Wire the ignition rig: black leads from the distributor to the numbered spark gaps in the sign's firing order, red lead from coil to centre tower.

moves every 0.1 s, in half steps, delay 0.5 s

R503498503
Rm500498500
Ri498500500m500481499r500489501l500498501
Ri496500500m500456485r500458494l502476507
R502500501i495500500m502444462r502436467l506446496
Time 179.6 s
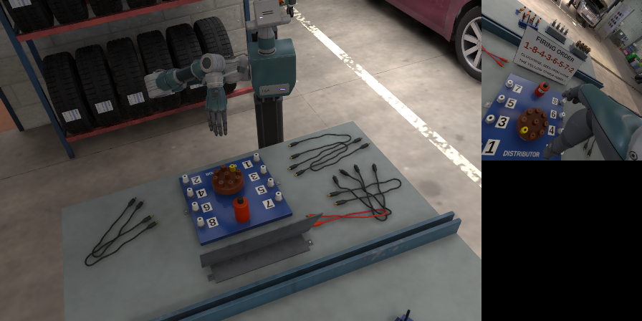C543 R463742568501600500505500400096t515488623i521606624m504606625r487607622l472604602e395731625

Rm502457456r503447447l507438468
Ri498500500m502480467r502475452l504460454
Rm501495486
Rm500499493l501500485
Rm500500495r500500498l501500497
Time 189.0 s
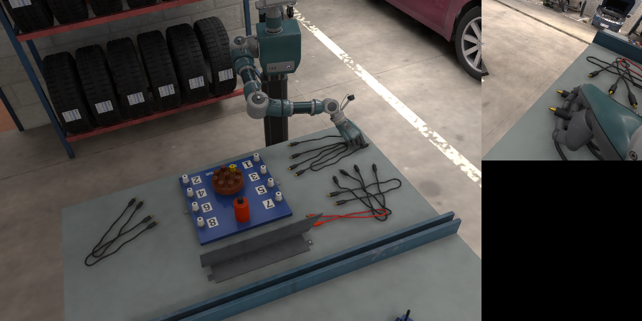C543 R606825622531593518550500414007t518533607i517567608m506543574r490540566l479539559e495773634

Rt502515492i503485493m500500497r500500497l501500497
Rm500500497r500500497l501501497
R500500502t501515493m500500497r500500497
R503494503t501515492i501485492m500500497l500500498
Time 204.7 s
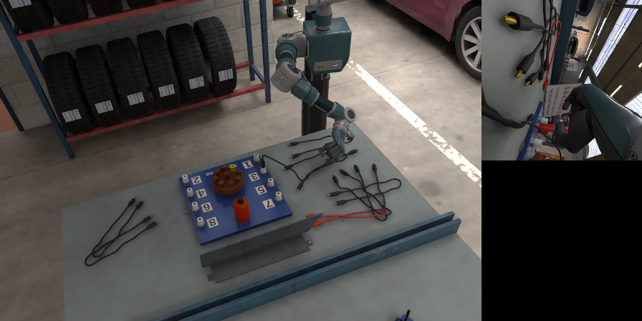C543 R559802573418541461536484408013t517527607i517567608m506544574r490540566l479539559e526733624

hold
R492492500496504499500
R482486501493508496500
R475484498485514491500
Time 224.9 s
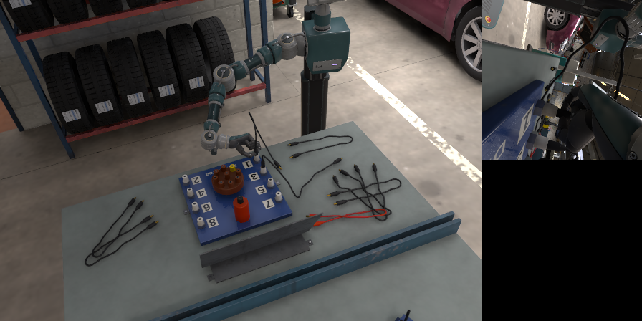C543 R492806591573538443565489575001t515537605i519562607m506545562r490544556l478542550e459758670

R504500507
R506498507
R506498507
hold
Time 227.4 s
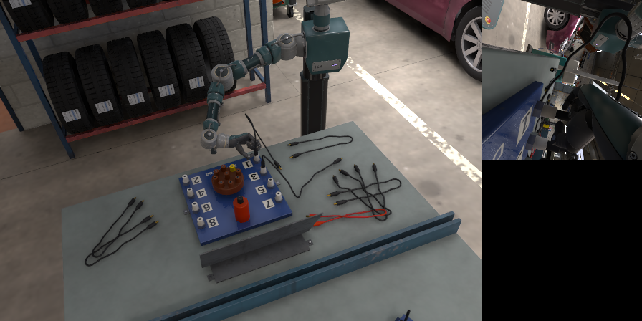C543 R491806592572539443565489575013t517527606i517567608m506543573r490540566l478539560e458757672

hold
hold
hold
hold
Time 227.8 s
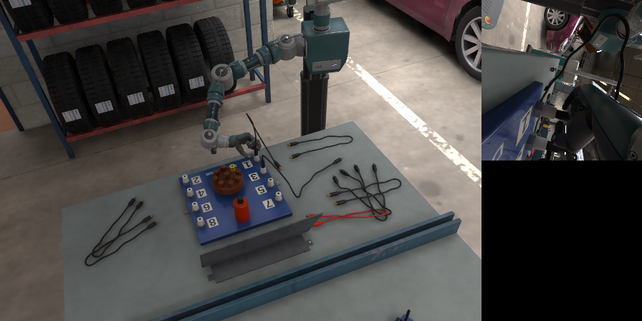C543 R491806592572539443565489575013t517527606i517567608m506543574r490540566l478539560e458757672

R498484509m500502505
R490464517
R496432516m500501502
R510410508m500500499
R532396494m500498497
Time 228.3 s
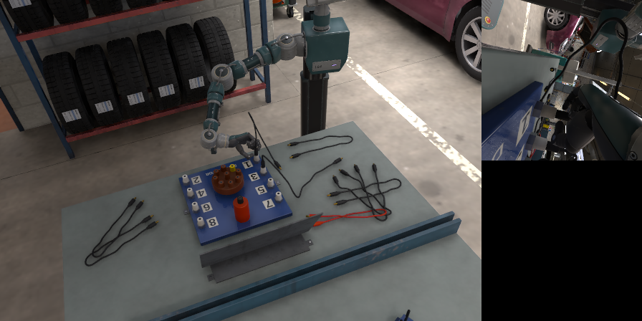C543 R491806592572539443565489575013t517527606i517567608m506543574r490540566l478539560e458757672

R546396486m500499498
R560400485497504497500m500499498
R566404485496508491500m500500498
R571410488494514483500e493484512
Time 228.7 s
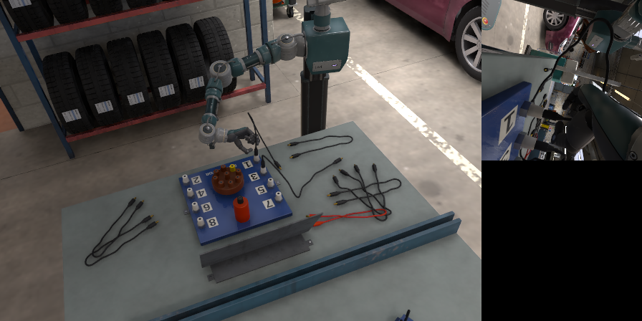C543 R490797594572539443565489575014t517527606i517567608m506545578r490540566l478539560e456754675

R576416489492518475500e492486518
R577428493495522470500
R573442496498524468500
R570454499502524467500
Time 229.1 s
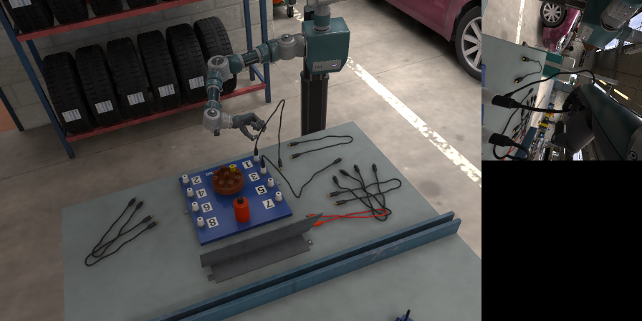C543 R500777591572537441566489574013t517527606i517567608m506544575r490540566l478539560e454749678

R568460499506522467500i500501500
R565472502512520468500
R560476501517520469500
R557482504522518472500m500500501
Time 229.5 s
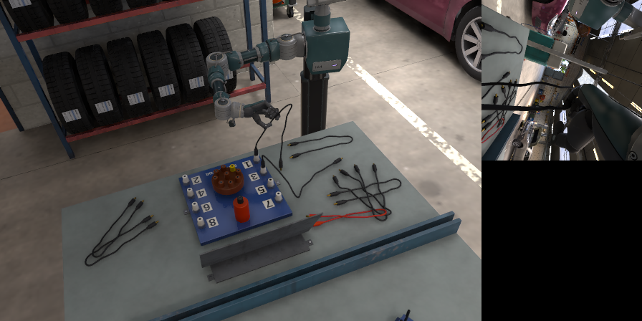C543 R514761588569523431572480566013t517527606i517566608m506543574r490540566l478539560e453747682

R557486504527516475500i499503501
R555492505529514478500i499505502
R553496505532514479500
R547502505533512483500
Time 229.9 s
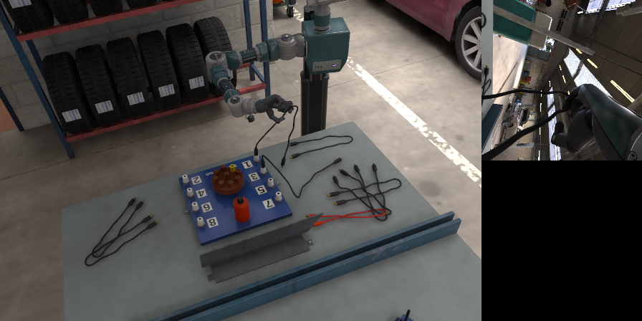C543 R526754587562513422575460553012t517527606i518565607m506543574r490540566l478539560e452748686

R545504505535512485500i499506502
R547504505536510489500i498508503
R549506506537510491500i498510504
R540516502538510495500i500501500
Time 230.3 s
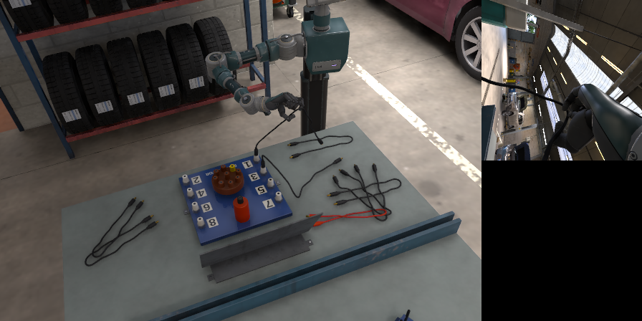C543 R536752587556518419571439535012t517527606i518564607m506543575r490540566l478539560e452749686

R533520500538510496500i500497499
R531522500539510498500i501496499
R533524502539508498500
R534526504539508500500
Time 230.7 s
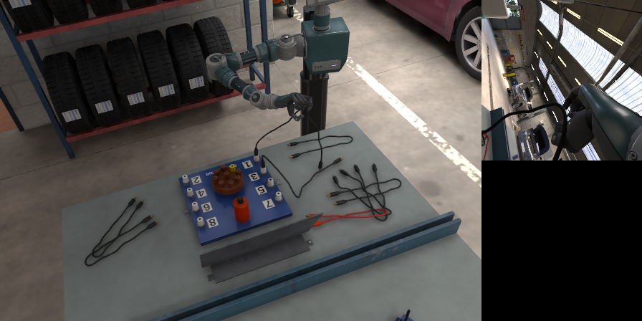C543 R544754587552533421566426513014t517527606i517569608m506543575r490540566l478539560e452750684

R533528502538508503500
R533532502538508503500e514492467
R533534502540508502500
R532538502540508502500
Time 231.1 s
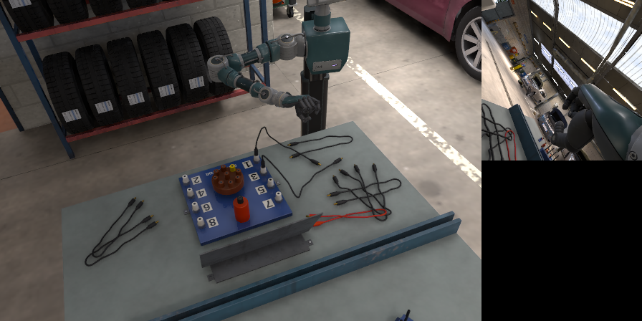C543 R551759587548552430564424488014t517527606i517568608m506543575r490540566l478539560e454750681

R531538500538506505500
R533542502538506505500
R533544500538506505500
R533548500540506504500
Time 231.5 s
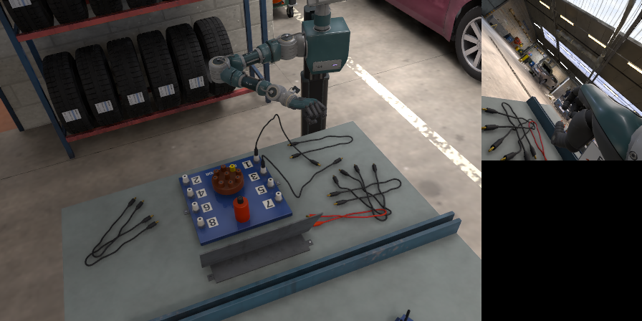C543 R557766588545570444563431464013t517527606i518567608m506543575r490540566l478539560e456748674

R531550500540506504500
R531552500538506505500
R531556500538506503500
R533562500540506502500e533506459
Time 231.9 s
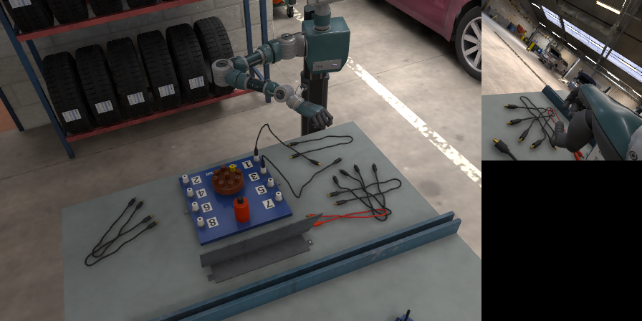C543 R563775588541584464562445444013t517527606i518567608m506543575r490540566l478539560e460747666

R533568500540506502500e537506458
R531572498538506503500e539514459
R529576501537506501500
R527580501532506502500
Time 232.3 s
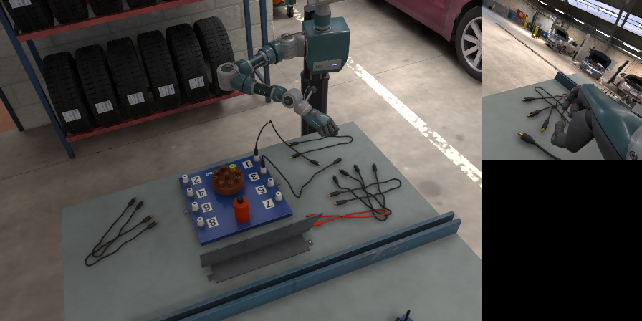C543 R569786588538592487561464429013t517527606i518567608m506543575r490540566l478539560e466748657

R523576500523504500500
R515562502513502501500
R507546502
R503524503
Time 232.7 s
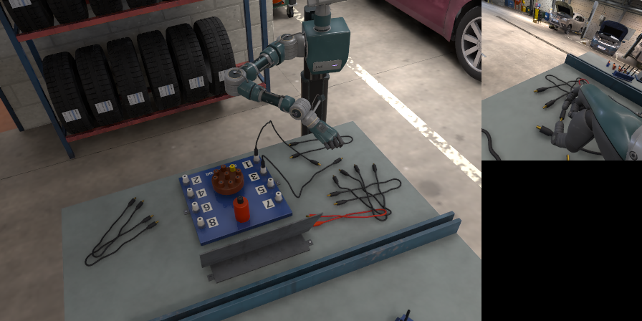C543 R575800589537592511558486420013t517527606i518567608m506543575r490540566l478539560e473749649

hold
hold
R502498501
hold
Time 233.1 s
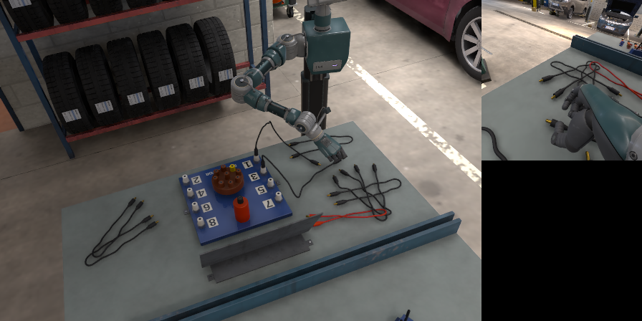C543 R579814589537590524556499417013t517527606i518567608m506543575r490540566l478539560e480756644

hold
R503518503500498500500
R503536505500496502500
R504544507
R503536503e509512496
R503526503500500500500
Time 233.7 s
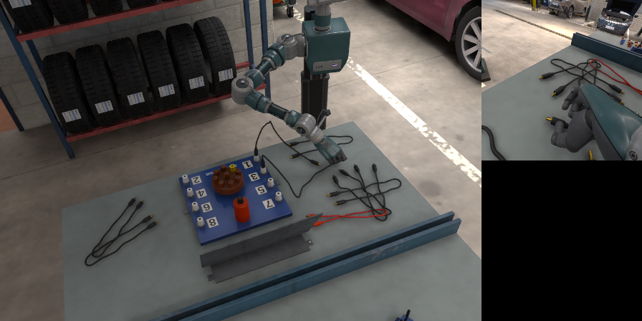C543 R579816589537590523556498417013t517527606i518567608m506543575r490540566l478539560e480758643

R502516501
hold
R501508504
hold
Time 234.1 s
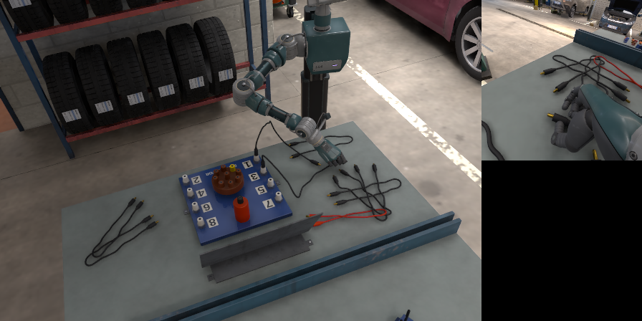C543 R579822589536590525558499418013t517527606i518567608m506543575r490540566l478539560e481760643

R501506506t500503500i500495500
hold
Rt500503500i500495500
Ri501495500
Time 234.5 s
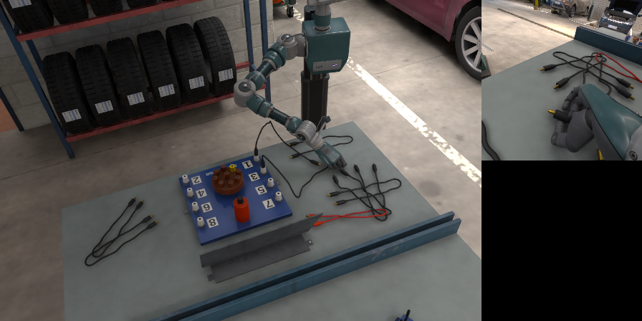C543 R579825589536590524558499418013t517527606i518567608m506543573r490540566l478539560e482761643

Rt500498500i501495500
Ri501495500
Ri501494500
Rt500503499i500497498m500500501
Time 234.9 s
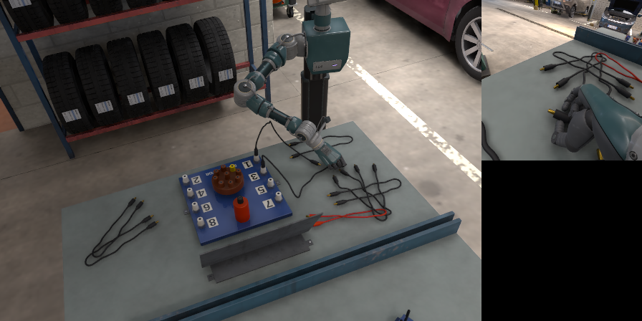C543 R579825589536590524558499418010t517529606i518564608m506543573r490540566l478539560e482761643

Rt501511496i501492494m500500499r500500498l501500498
Rt502517493i503487490m500500497r500500497
R501500506t501517492i503485490m500500497l501500497
R503494505t501517491i503484490m500500497r500500497
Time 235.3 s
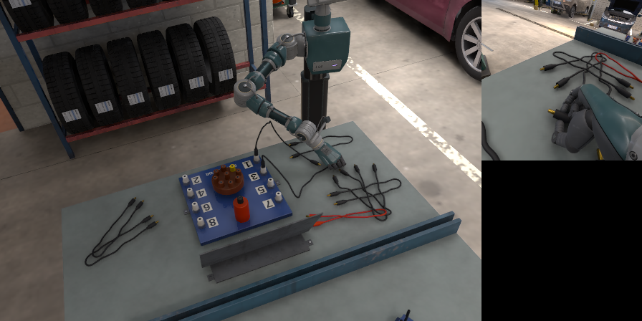C543 R579825589536590524558499418008t517528607i519559608m506543573r490540566l478539560e482761643

R503482503m500500497r500500497l501500497
R502468501i503483490m500500497
R500454502m500500497r500500497l500500498
R500444502i503483490m500500497l500500498
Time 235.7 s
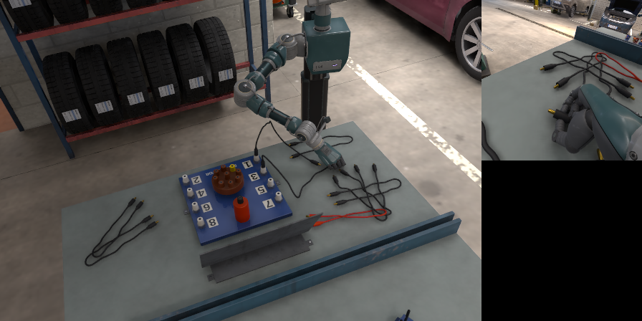C543 R579826589536590524558499418004t518531606i519556607m506544571r490540564l479539558e482761643

R500442502
R500448502m500501498r500501497l500501498
R503462503
hold
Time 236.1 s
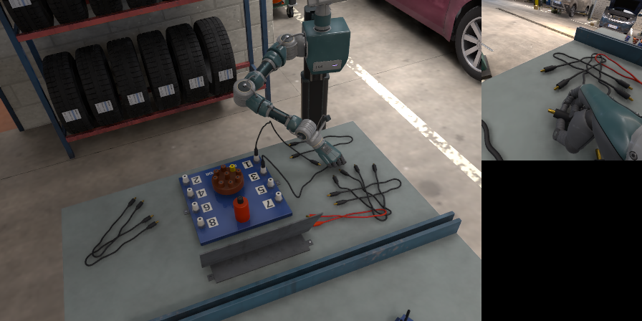C543 R579823589536590525558499418003t518533606i519557608m506544567r490540561l479539555e482760643

R502494501
Rm500500499r499501499l500501499
hold
hold
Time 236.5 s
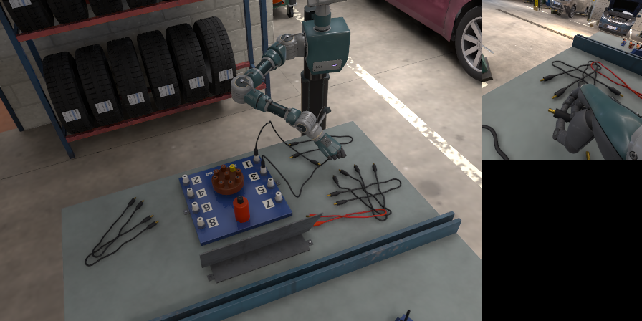C543 R579812589536590525558499418003t518533606i518557608m506544564r490540559l479539553e480756643

Rr500502499l500501499
hold
R498486500e498492500
R495466495e494478501
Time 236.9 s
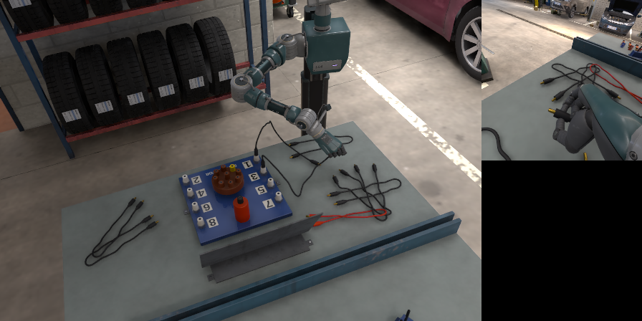C543 R579810589536590525558499418003t518533606i518557608m506545563r490541557l478541552e480755643

R484440487495500503500
R472420480488500509500
R461406475482500517500
R454404473479502522500
R447406472475502525500
R441410472474504527500e484446519
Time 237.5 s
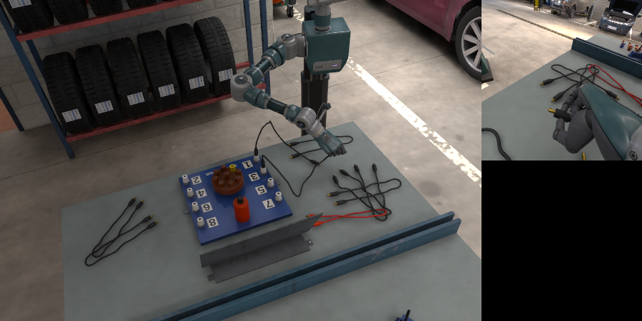C543 R578807589536590525558499418003t518533606i518557608m506545563r490543556l478542550e479753643

R436418475474504529500e485448520
R432426478477506531500
R431438478477508533500
R431446478478510535500
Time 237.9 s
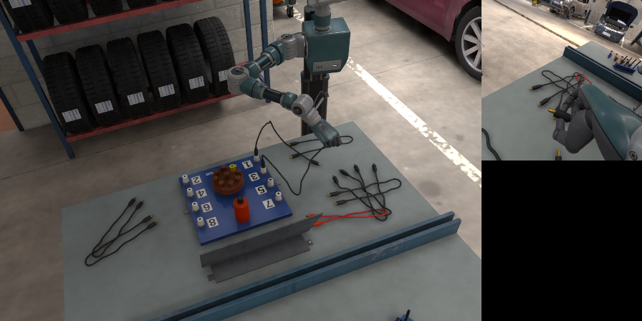C543 R570790584527595515558496418003t518533606i518557608m506545563r490543556l478542550e477744645

R431456478480510534500
R431462480482510534500
R431472480482512535500e495478512
R431480478482514535500e498478509
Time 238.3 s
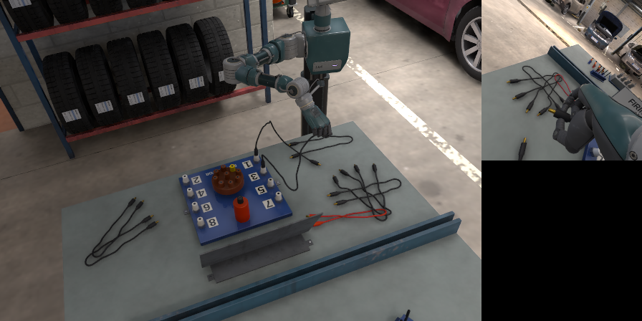C543 R557774578509600497556493418003t518533606i518557608m506545563r490543556l478542550e473734649

R432486478484514535500
R432494476487514536500
R432500476489516536500
R431506474489518536500
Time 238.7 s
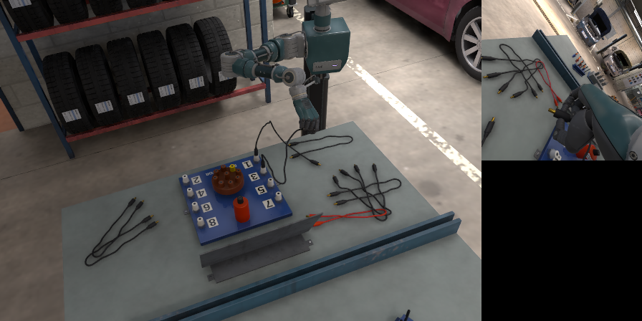C543 R541764573485598484552494415003t518533606i518557608m506545563r490543556l478542550e472729652

R431512474489518536500
R431518472489518536500
R431522470490518534500e511504487
R429528471490520534500
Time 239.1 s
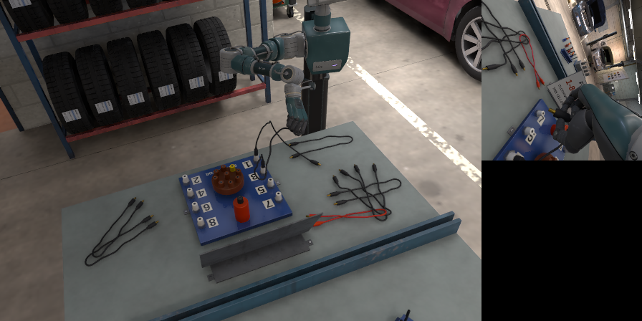C543 R526761567460589477545496411003t518533606i518557608m506545563r490543556l478542550e471726654

R426534469492522535500
R422540468492522535500
R419546467494524533500
R415552468493524531500e527526468
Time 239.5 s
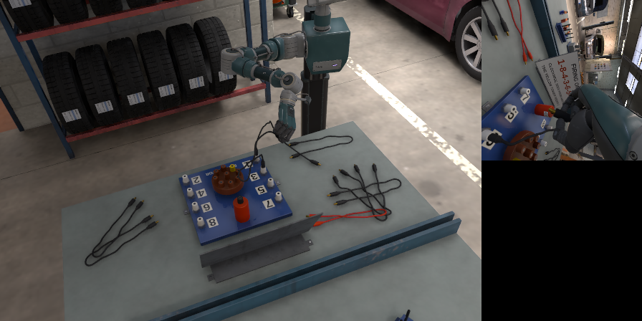C543 R510763562437574477534499406003t518533606i518557608m506545563r490543556l478542550e472726652

R414556468495524530500
R410556469495524528500
R414556477498520523500
R421550483498514517500
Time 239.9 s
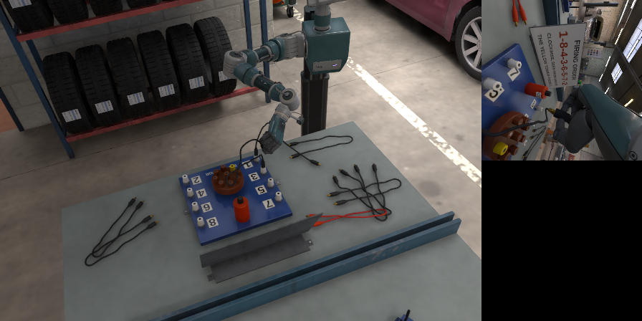C543 R494769555419557484519501402003t518533606i518557608m506545563r490543556l478542550e475729649

R436538492498508509500
R454526497499504504500e503518497
R474514503t500515490e500508500
R490504502e502500500
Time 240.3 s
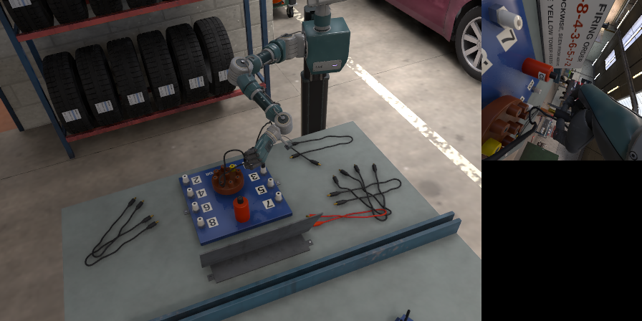C543 R476780549408539499501500400003t518533606i518557608m506545563r490543556l478542550e481735643

Re500504500
hold
hold
hold
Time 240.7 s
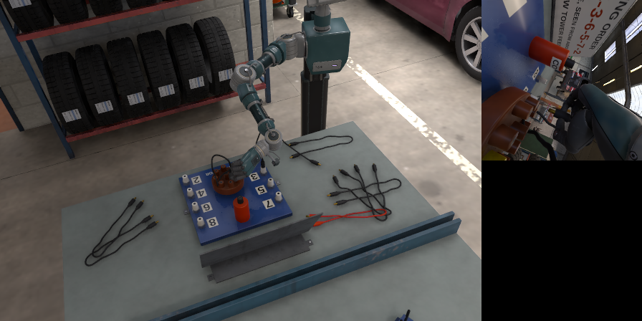C543 R462788546405531506494499400003t518533606i518557608m506545563r490543556l478542550e482741641

R503502503498500499500
R503506503493500496500
R501510504490500494500
R501514504490500494500
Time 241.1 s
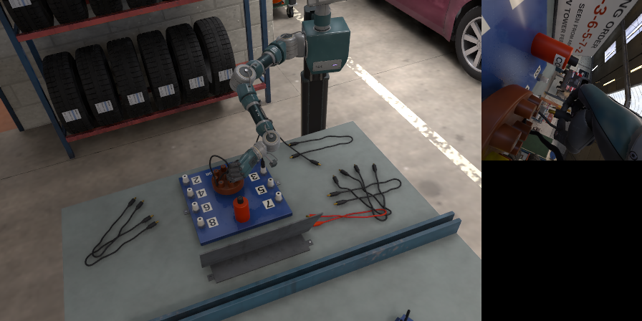C543 R460789546405531506494499400003t516534606i518558608m506545563r490543556l478542550e482741641

R501512504491500496500
R503510503493500496500
R503506503
R503508503
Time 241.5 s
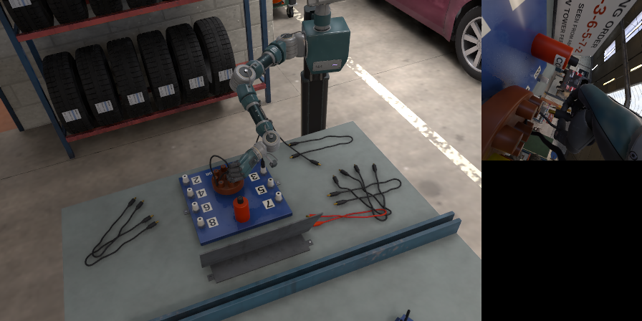C543 R460790546405532505494497400002t516534606i518558608m506545563r490543556l478542550e482742641

R500510502t503516491i504481488
R500510502
R502506501
hold
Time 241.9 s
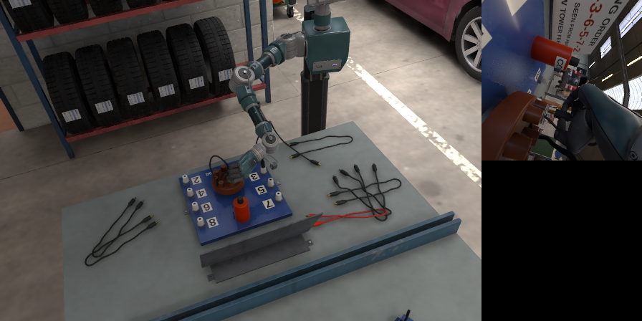C543 R460793546407535503493491401002t516534606i518558608m506545563r490543556l478542550e481744642

hold
hold
R501506504
R501510504
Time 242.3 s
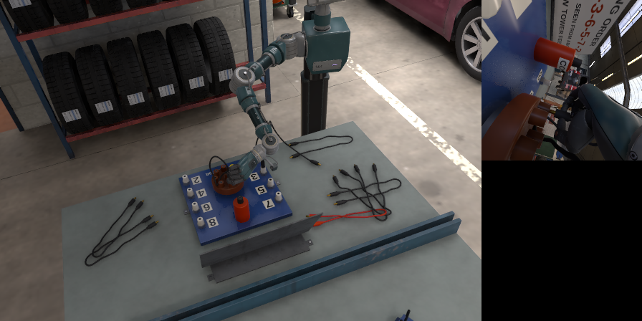C543 R460795546407536503493491401002t516534606i518558608m506545563r490543556l478542550e481745641

R502514508
R503518512
R503524512
R502524510e505504497
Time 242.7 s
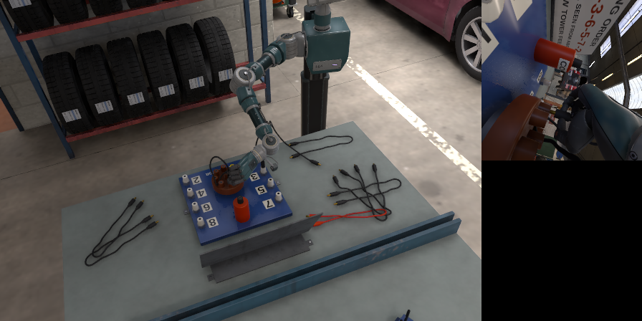C543 R460795546407536503493491401002t516534606i519558608m506545563r490543556l478542550e481745641

R501524506
R499524504
R498524507
R499522511
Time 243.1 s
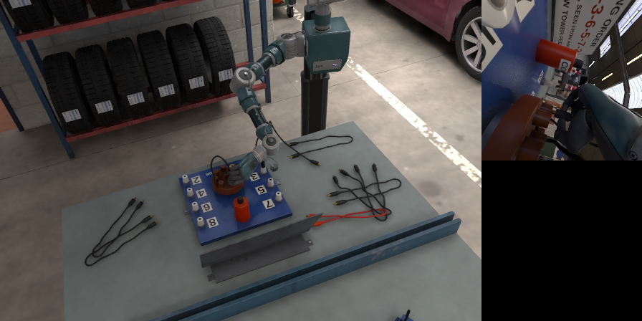C543 R460796547407536503493490401002t516534606i518558608m506545563r490543556l478542550e481746641

hold
R500520508
hold
hold
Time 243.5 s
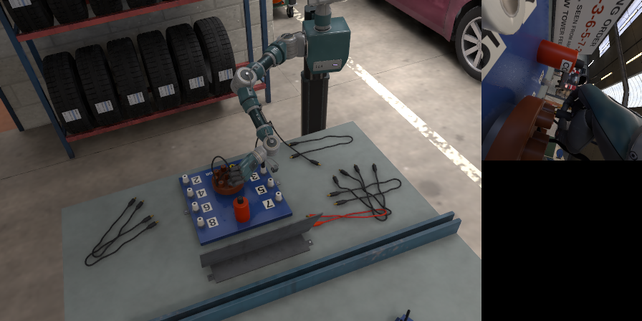C543 R461797547407536502493489401002t515535605i518559609m506545563r490543556l478542550e482745641

hold
R503506503
R502500500
R501498498
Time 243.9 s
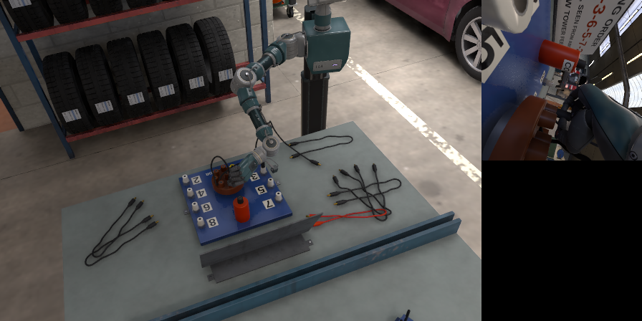C543 R460798547407536503493489401002t515535604i518559609m506545563r490543556l478542550e482746641

R501498498
hold
hold
R500502502
Rt502512494i503485492
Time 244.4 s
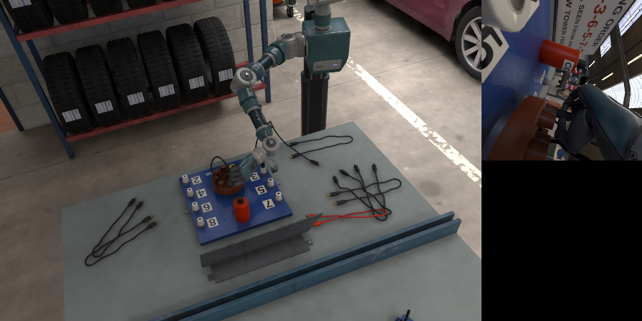C543 R460798547407536503493490401002t516535605i518559609m506545563r490543556l478542550e482746641

Rt501504498i501494497
Rt500499500i501500500
Rt500499500i500501500
Rt500498500i500501500
Rt501498500i500502500
Rt500494500i499507499m500500502r500499501l500499501
Rt501492501i499508498m500499506r500499502l501497503
R502498501t501491502i499505499r500498506l500499504
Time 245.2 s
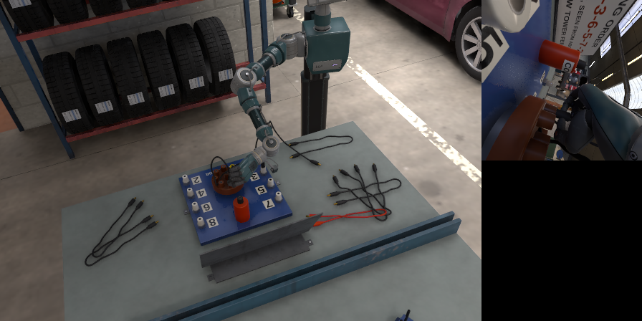C543 R460798546407536503493491401003t516533606i518559609m506545563r490543556l478542550e482746641

Rt501498501m500500506r500499504l501498504
Rt501502500m500500505l501499505
Rm500501506r500498503l501499504
R503496503m500500505r500498504l500500503
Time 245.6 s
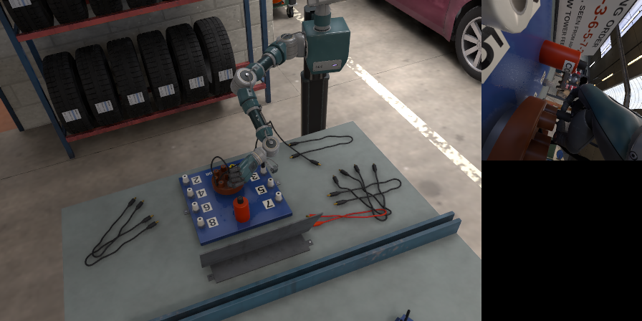C543 R460798546407536503493491401010t516529605i518564609m506545564r490542556l478541551e482746641

R515484502t500501500m500500506l500500502
R529464501t500501500m499500506r500500502
R537434501m500500502r500501501
R537410501m500500499r500501501
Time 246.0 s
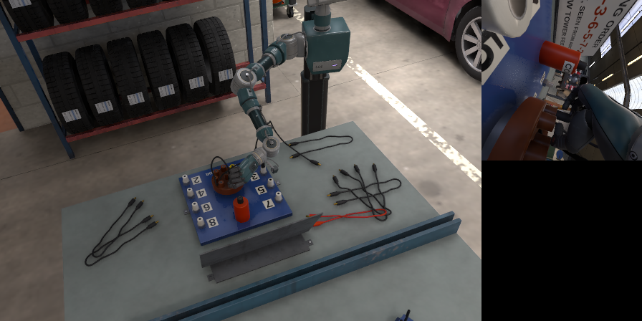C543 R461798546407536503494491401015t517525607i517567608m506544570r490541561l479539556e483746640

R527392501r500501501e499452504
R519388501l500500501e500448506
R511392503m500500499e498452509
R505406503e500462506
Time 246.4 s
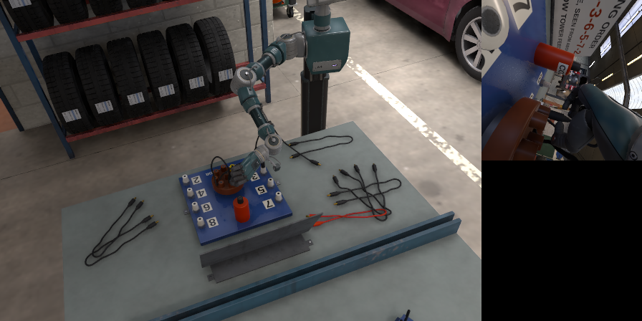C543 R464794546407536503493491401014t517527606i517567608m506543577r490539565l478539559e483744640

R502428501
R502448501
R503472503
hold
